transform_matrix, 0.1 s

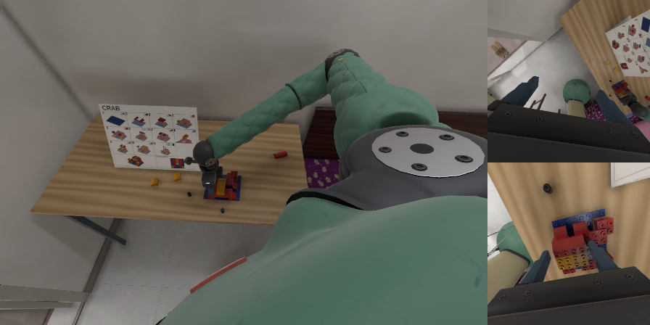R 520 -213 806, 0 0 -100, 74 -67 0, 73. L 734 324 1314, 0 0 -100, 0 -100 0, 110. Head -39 54. Camera 120 -45 1551, 44 -37 -82, -63 -78 1
right matrix: 0.674 0.739 -0.001 0.520 0.739 -0.674 0.000 -0.213 -0.001 -0.001 -1.000 0.806; gripper: 0.073
left matrix: 1.000 0.000 -0.002 0.734 0.000 -1.000 0.001 0.324 -0.002 -0.001 -1.000 1.314; gripper: 0.110
head: -0.683 0.949

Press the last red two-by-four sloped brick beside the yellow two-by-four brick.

right matrix: 0.621 0.784 -0.002 0.519 0.784 -0.621 0.000 -0.226 -0.002 -0.002 -1.000 0.844
left matrix: 1.000 0.000 -0.002 0.733 0.000 -1.000 0.002 0.324 -0.002 -0.002 -1.000 1.314
head: -0.681 0.949
